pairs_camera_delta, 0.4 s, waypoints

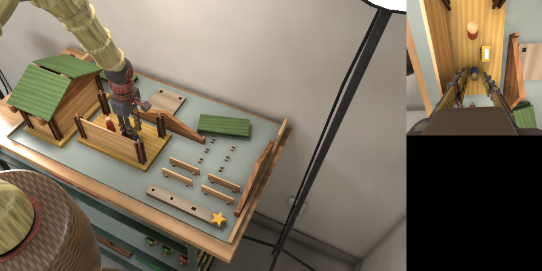R -243 -16 1221, 0 62 78, 45 -70 55, 39. Base. Camera 1025, 0 -63 -77

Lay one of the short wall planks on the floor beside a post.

position x=+24 y=-27 z=-54
